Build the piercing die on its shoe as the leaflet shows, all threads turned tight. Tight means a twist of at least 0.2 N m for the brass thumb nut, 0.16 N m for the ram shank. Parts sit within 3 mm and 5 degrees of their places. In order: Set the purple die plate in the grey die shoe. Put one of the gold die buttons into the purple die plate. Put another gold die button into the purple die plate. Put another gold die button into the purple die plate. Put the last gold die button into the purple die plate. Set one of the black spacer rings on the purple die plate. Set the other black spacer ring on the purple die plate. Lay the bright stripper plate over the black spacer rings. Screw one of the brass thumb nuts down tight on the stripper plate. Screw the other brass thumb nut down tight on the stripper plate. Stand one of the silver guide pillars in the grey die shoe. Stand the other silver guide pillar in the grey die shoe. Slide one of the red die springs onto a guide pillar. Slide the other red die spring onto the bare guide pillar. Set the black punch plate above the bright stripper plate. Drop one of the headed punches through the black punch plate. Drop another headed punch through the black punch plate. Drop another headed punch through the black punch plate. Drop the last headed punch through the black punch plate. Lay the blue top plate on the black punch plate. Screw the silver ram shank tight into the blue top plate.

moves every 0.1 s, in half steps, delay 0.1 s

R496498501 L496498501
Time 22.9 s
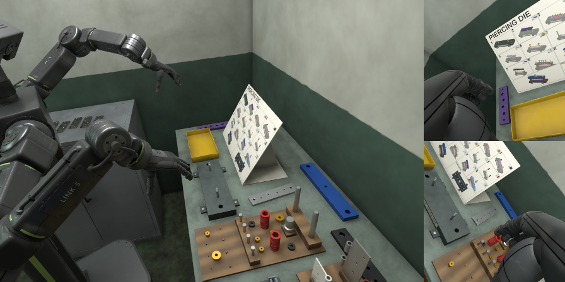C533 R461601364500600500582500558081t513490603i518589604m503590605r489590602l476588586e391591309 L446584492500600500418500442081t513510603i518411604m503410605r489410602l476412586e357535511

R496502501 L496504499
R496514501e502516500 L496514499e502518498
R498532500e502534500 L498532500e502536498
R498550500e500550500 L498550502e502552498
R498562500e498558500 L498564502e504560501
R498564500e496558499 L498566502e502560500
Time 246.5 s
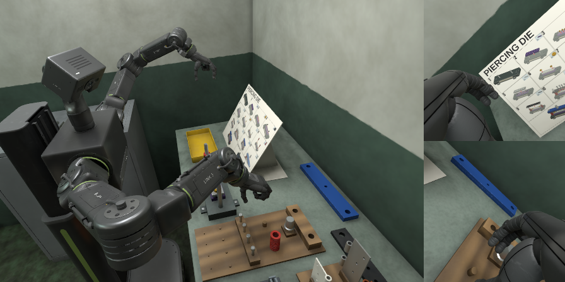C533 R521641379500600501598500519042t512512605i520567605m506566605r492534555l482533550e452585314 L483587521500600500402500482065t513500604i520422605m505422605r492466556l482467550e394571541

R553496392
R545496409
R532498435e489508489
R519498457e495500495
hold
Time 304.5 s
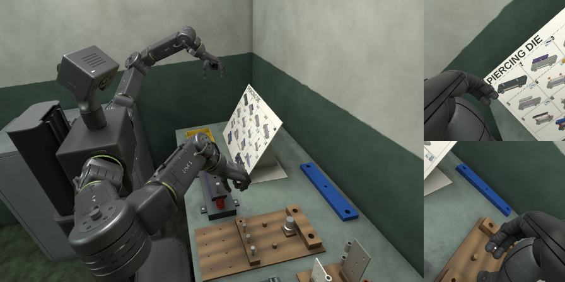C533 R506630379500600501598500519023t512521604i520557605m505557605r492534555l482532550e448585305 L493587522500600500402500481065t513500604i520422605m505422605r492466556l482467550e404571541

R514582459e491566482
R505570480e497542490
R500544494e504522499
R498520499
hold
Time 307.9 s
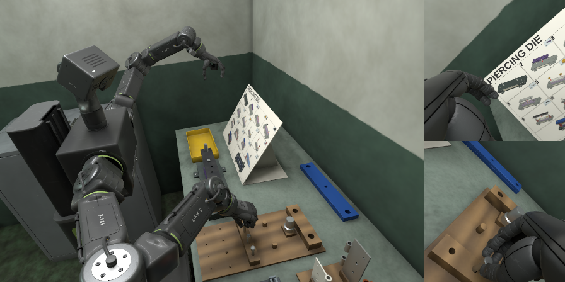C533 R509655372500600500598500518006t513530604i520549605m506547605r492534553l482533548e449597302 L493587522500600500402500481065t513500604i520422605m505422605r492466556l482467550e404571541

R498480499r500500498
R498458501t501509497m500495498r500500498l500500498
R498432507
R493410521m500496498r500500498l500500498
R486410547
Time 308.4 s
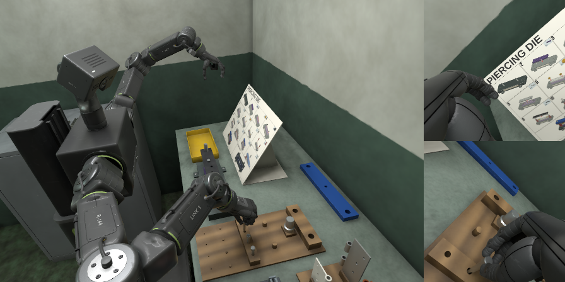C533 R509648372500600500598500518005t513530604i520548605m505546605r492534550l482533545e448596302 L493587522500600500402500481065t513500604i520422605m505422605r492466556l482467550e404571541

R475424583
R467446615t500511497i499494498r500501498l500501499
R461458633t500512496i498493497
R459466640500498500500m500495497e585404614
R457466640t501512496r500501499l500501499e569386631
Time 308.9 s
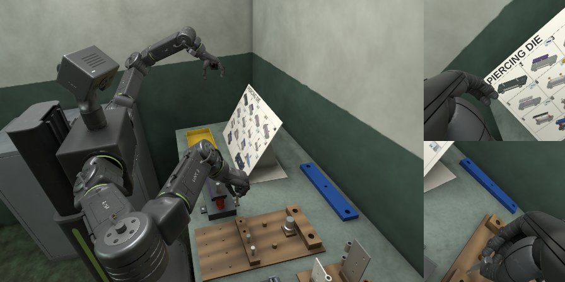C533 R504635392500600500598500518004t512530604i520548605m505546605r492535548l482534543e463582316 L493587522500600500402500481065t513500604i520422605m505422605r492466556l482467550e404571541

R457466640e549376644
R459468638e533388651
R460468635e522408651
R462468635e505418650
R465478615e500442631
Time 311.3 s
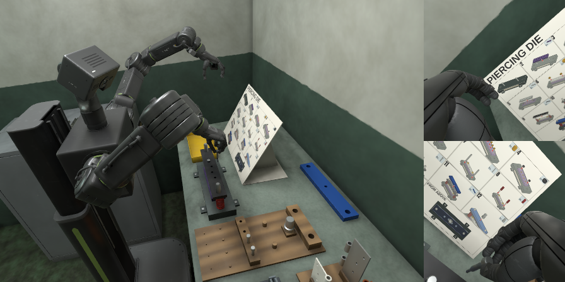C533 R491629435500600500598500519004t512530604i520548605m505546605r492535547l482535543e471555360 L493587523500600500402500481065t513500604i520422605m505422605r492466556l482467550e404571541

R461508492
R459508493497500497500e484478519
R469508494e481474520
R482508495e481476520
R495508495e489488511
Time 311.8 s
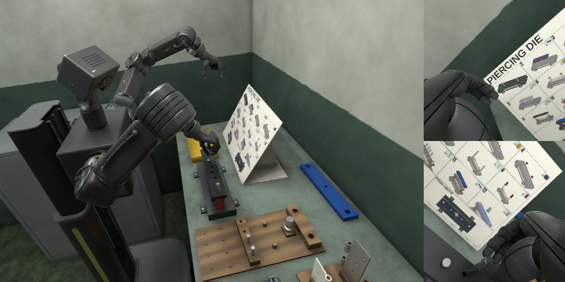C533 R485631434502600499598498519004t512530604i520548605m505546605r492535547l482535543e468551363 L493587523500600500402500481065t513500604i520422605m505422605r492466556l482467550e404571541

R499508498
R499508498
R499512498
R497522497
R497532497
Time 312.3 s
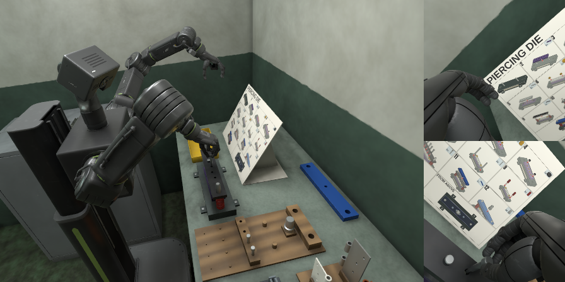C533 R485633434502600498598499519004t512530604i520548605m505546605r492535547l482535543e468552365 L493587522500600500402500481065t513500604i520422605m505422605r492466556l482467550e404571541

R498542499
R499548498
R499544498
R498536499
hold
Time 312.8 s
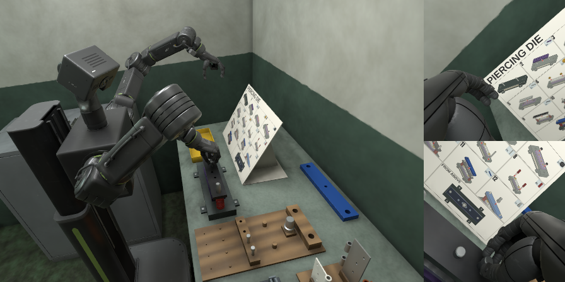C533 R485642434502600499598499519004t512530604i520548605m505546605r492535547l482535543e472556368 L493587522500600500402500481065t513500604i520422605m505422605r492466556l482467550e404571541

R497510497
hold
hold
Rt500512496m500495499r499501500l500501500
hold
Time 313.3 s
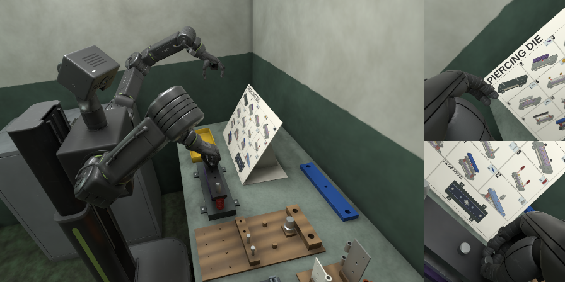C533 R485643434502600498598499519004t512530604i520548605m505546605r492535547l482535543e473556369 L493587523500600500402500481065t513500604i520422605m505422605r492466556l482467550e404571541

Rt500506498i499496499m500498499
R499500498t501500500i500499500m500500499r501499500l500499500
Rt500499500i500501500m500501499r501499500
Rt500498500i500502500m500502500
R498500499t500498500i500502500m500502500
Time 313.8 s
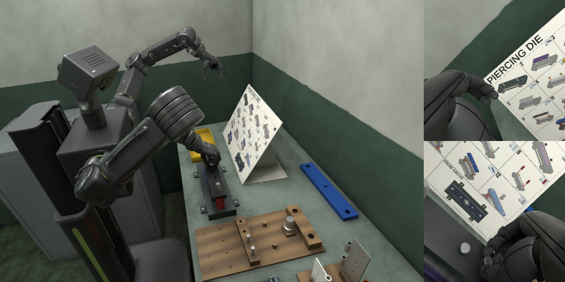C533 R485643434502600498598499519008t512528605i520550605m505547605r492535547l481534543e473557369 L493587523500600500402500481065t513500604i520422605m505422605r492466556l482467550e404571541

Rt500498500i500503500m500503500
R498488499t500492500i500507500m500509500r500500502l500500501
R499468496t501491500i500506500r500499503l501499504e483482490
R503444487t501494500r499501504
R509426471t500499500r499499505l501498503
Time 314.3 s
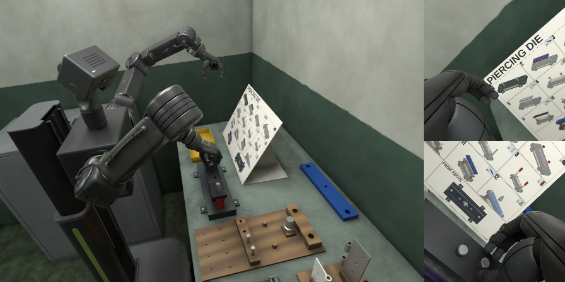C533 R485640434502600498598499519024t513520605i520557606m505557605r492535550l482533546e471554367 L493587523500600500402500481065t513500604i520422605m505422605r492466556l482467550e404571541

R518428443l500499504
R528446414l500500503
R538470388t500501500r500500502e471514369
R543490376501502502500e469530361
R544500372e469556357
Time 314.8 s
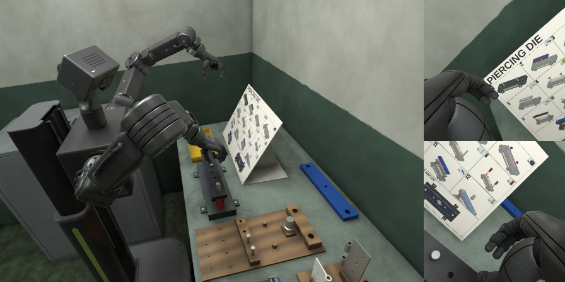C533 R491630417501600499598499519023t513521605i520557606m505557605r491534555l482533549e464554343 L493587522500600500402500481065t513500604i520422605m505422605r492466556l482467550e404571541

R542504373r500500501l500500501e469580355
R542506373500500500500e462592359
R544506372e453606366
R544506370e442610379
R546506371e440622394
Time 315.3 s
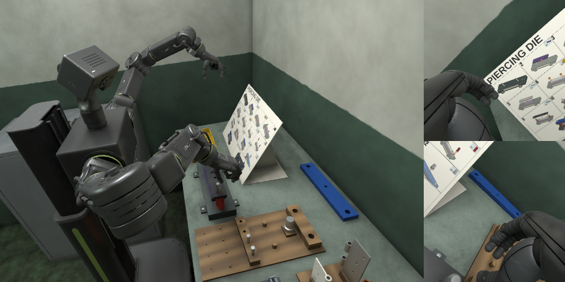C533 R499630394501600500598499519023t513521605i520557606m505557605r491534555l482533550e458568319 L493587522500600500402500481065t513500604i520422605m505422605r492466556l482467550e404571541

R543508370e433612413
R544512372500500500500e434608431
R539528384e441594450
R533550406e456582466
R522566436498502501500e471560479
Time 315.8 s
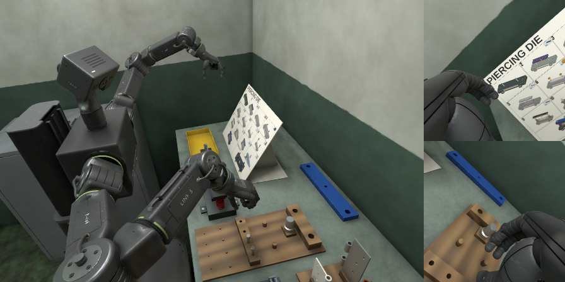C533 R509635366500600501598500519023t513521605i520557606m505557605r491534555l482533550e442595299 L493587522500600500402500481065t513500604i520422605m505422605r492466556l482467550e404571541

R511566464
R504548484
R499528496
hold
hold
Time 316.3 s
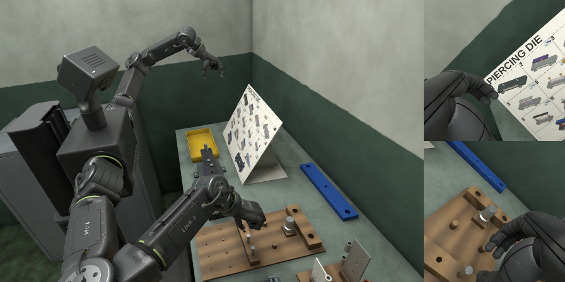C533 R511644362500600500598500518023t513521605i520557606m505557605r491534555l482533550e440600298 L493587522500600500402500481065t513500604i520422605m505422605r492466556l482467550e404571541

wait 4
R498498501
R499498502
hold
hold
hold
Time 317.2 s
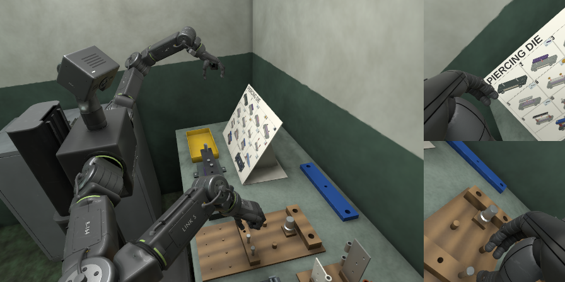C533 R511644362500600500598500518023t513521605i520557606m505557605r491534555l482533550e440600298 L493587522500600500402500481065t513500604i520422605m505422605r492466556l482467550e404571541

R498520499
R498540499
R498556499
R498556501
R498542501
R498524501t500503500i500496500m500497500
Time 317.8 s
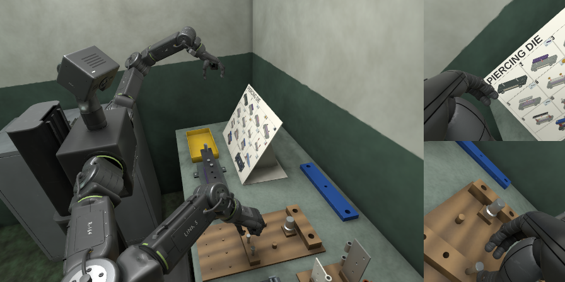C533 R511653362500600500598500518023t513521605i520557606m505557605r491534555l482533550e441601298 L493587522500600500402500481065t513500604i520422605m505422605r492466556l482467550e404571541

Rt500505500i500494500m500495500
R498504499t500505500i500494500m500495500
Rt500505500i500494500m500495500
Rt500505500i500494500m500495500
Rt500505500i500494500m500495500
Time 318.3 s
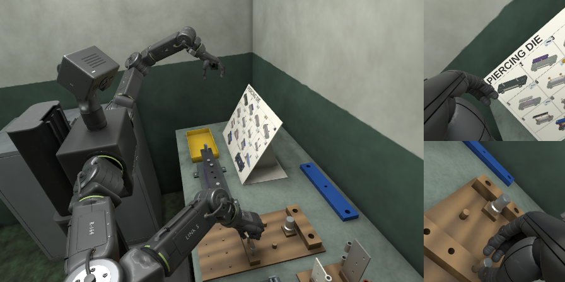C533 R511655362500600500598500518011t513527605i520550606m505551606r491534555l482533550e441602298 L493587522500600500402500481065t513500604i520422605m505422605r492466556l482467550e404571541

Ri500495500m500494500
Rt500500499i499499499m500494499
Rt500506498i499496498m500498498
Rt501512497i499495498m500498498r500500498l501500498
Rt501513496
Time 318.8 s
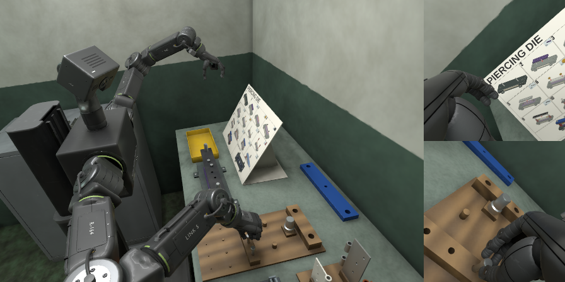C533 R511655362500600500598500518006t512528605i520547606m505547605r491534555l482533550e441602298 L493587522500600500402500481065t513500604i520422605m505422605r492466556l482467550e404571541

Rt501511497r500500497
Rt501509497i498494498m500496498l501500498
R498496501i498493497m500495497r500500498
R498494501
R498482501t502510497r500500498l500500498
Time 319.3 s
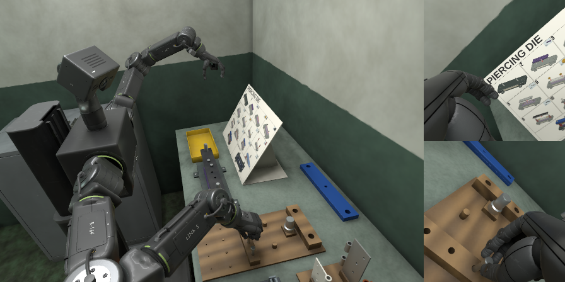C533 R511655362500600500598500518005t512530605i521547606m505548605r492534552l483533547e441602298 L493587522500600500402500481065t513500604i520422605m505422605r492466556l482467550e404571541

R498462501i498494498r500500498
R497438503r500500498l500500498
R496414507t503511496r500500498l500501498
R492404523r500501498
R484406550m499495498
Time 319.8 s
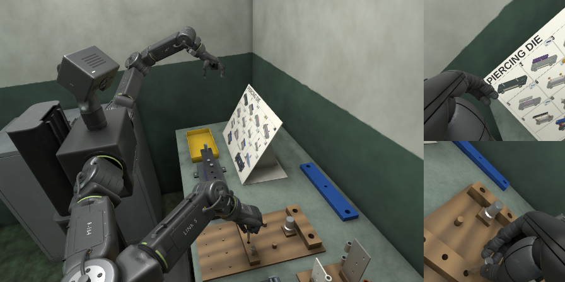C533 R511645363500600500598500518005t512530604i520547606m506548605r492534549l482533544e441599298 L493587522500600500402500481065t513500604i520422605m505422605r492466556l482467550e404571541

R476422579t503512496i498492497m499494498r500501499l500501499
R467444606r500501499
R462464620l500501499
R460474629t502513496r500501499
R459480631e582412590
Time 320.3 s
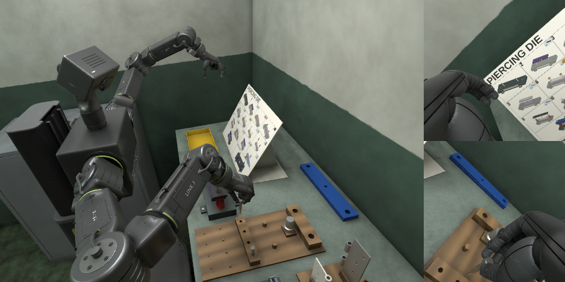C533 R505632381500600500598500518004t513530604i520547606m505547605r492535548l482535543e455587308 L493587522500600500402500481065t513500604i520422605m505422605r492466556l482467550e404571541

R459480631e571390607
R459480631e554376622
R458480629e542386634
R460480629e535406638
R459480625e521414639
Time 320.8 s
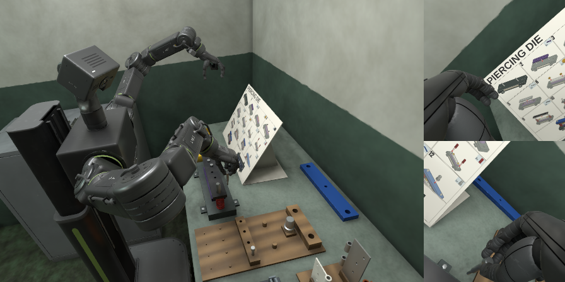C533 R497628408500600499598500518004t513530604i520547606m505547605r492536547l482535543e467564333 L493587522500600500402500481065t513500604i520422605m505422605r492466556l482467550e404571541

R467490606e514436621
R475506575e512464590
R484518542e512490553
R493516519
R497510505
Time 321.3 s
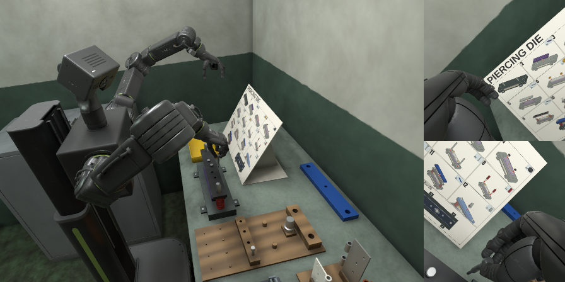C533 R492628427500600499598500518004t513530604i520547606m505547605r492536547l482535543e469556351 L493587523500600500402500481065t513500604i520422605m505422605r492466556l482467550e404571541

hold
hold
Rt501512496
hold
hold
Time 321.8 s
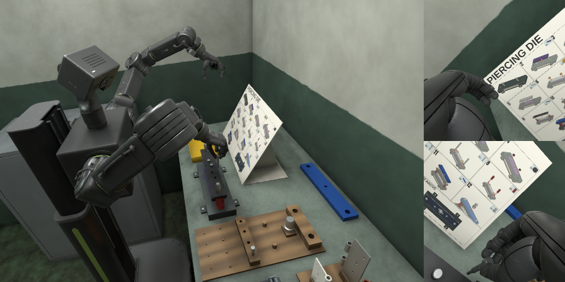C533 R492629427500600500598500518004t513530604i520547606m505547605r492536547l482535543e470556352 L493587523500600500402500481065t513500604i520422605m505422605r492466556l482467550e404571541

hold
hold
R499500496
R498500494
hold
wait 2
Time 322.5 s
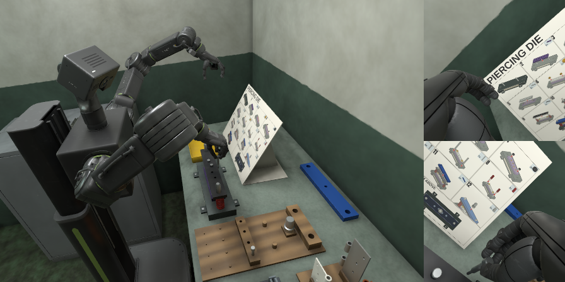C533 R492629427500600500598500518004t512530604i520547606m505547605r492536547l482535543e470557351 L493587522500600500402500481065t513500604i520422605m505422605r492466556l482467550e404571541

R498498499
hold
R491500496
R476502494501500498500
R463506493503500495500
R459506493504500493500
R463508493502500493500
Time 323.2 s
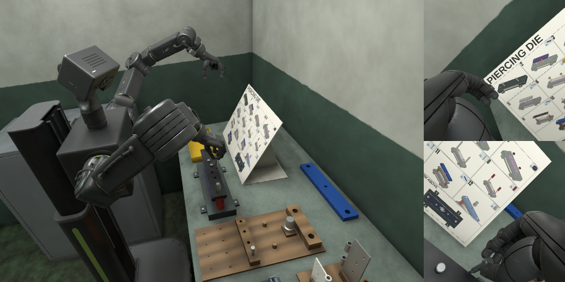C533 R488629426502600501598498518004t512530604i520547606m505547605r492536547l482535543e469556352 L493587522500600500402500481065t513500604i520422605m505422605r492466556l482467550e404571541

R478508496
R489508497
R498506499
R498506499
R498508499
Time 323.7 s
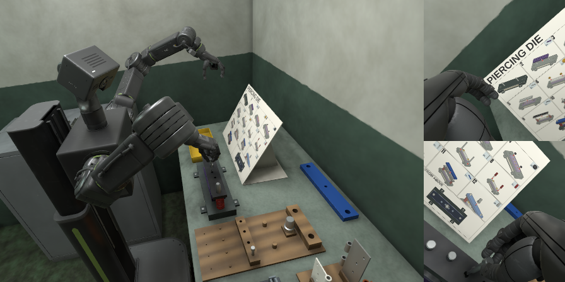C533 R485631426504600501598496518004t512530604i520547606m505547605r492536547l482535543e469556353 L493587523500600500402500481065t513500604i520422605m505422605r492466556l482467550e404571541

R497516497
R499528496e511508511
R499540496e517514516
R499548498e520518521
R498546499
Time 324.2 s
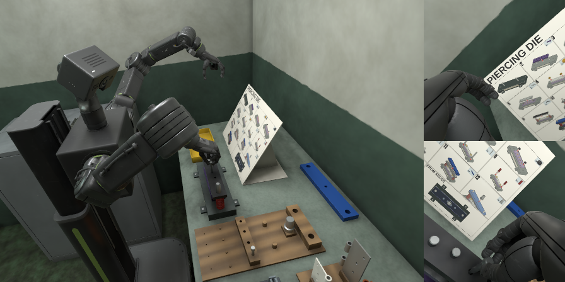C533 R485635426504600501598496518004t512530604i520547606m505547605r492536547l482535543e471557354 L493587522500600500402500481065t513500604i520422605m505422605r492466556l482467550e404571541

R498540499
R498528499
hold
hold
hold
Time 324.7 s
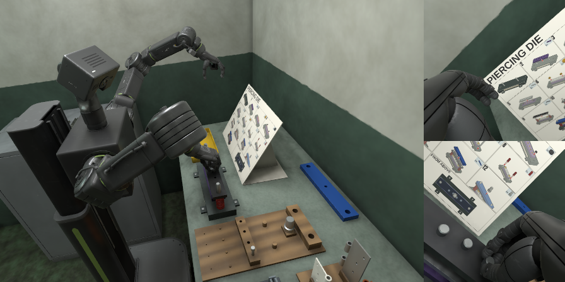C533 R485642426504600501598495518004t512530604i520547606m505547605r492536547l482535543e474560358 L493587522500600500402500481065t513500604i520422605m505422605r492466556l482467550e404571541

hold
R499502498
R499498496
R497498497
R495500497
R496500495
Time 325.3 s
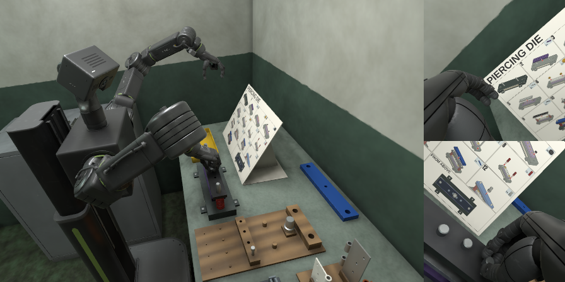C533 R485642426504600501598496518004t512530604i520547606m504547605r492536547l482535543e474560357 L493587522500600500402500481065t513500604i520422605m505422605r492466556l482467550e404571541

R498500494
R501500496
R501500498
R502500499
R502498501
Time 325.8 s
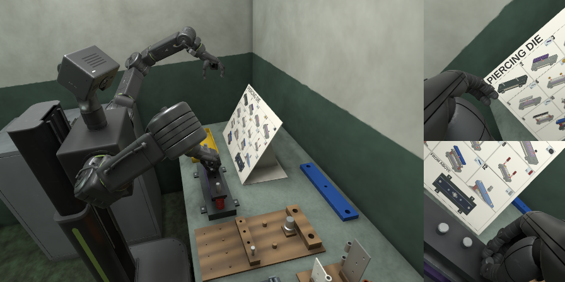C533 R485643426504600501598496518004t512530604i520547606m505547605r492536547l482535543e474561357 L493587522500600500402500481065t513500604i520422605m505422605r492466556l482467550e404571541

R501498502
R499498502
R496500501
R494500500
R493500498
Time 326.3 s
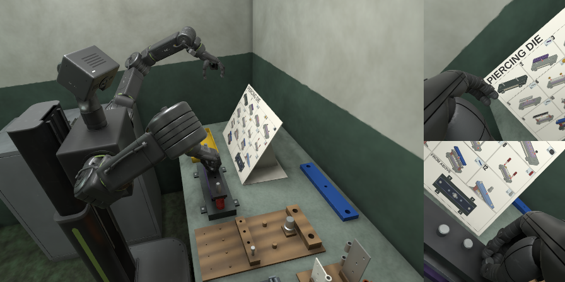C533 R485643426504600501598496518004t512530604i520546606m504547605r492536547l482535543e474560358 L493587522500600500402500481065t513500604i520422605m505422605r492466556l482467550e404571541

R495498495
R497500497
R501502496
R501504498
hold
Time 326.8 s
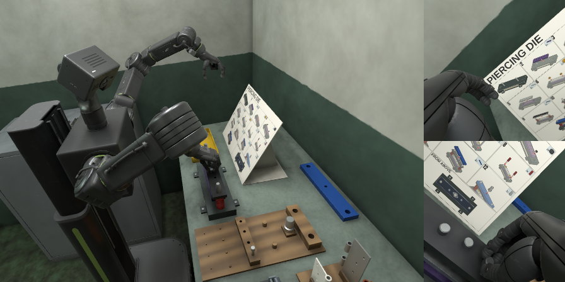C533 R485643426504600501598496518004t512530604i520546606m504547605r492536547l482535543e475561358 L493587522500600500402500481065t513500604i520422605m505422605r492466556l482467550e404571541

hold
hold
hold
Rt501509497i499494498
R498500499t500504499i500498499m500498499
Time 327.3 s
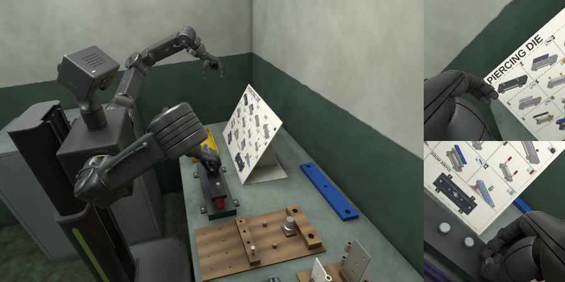C533 R485643426504600501598496518004t512530604i520546606m504547605r492536547l482535543e475561358 L493587522500600500402500481065t513500604i520422605m505422605r492466556l482467550e404571541

Rt500499500i500501500m500501500
Rt500499500
Rt500498500i499502500m500502500
R499496496t500498500i499502500m500502500
R499478496t501495500i500506500m500506500r500500501l500500501
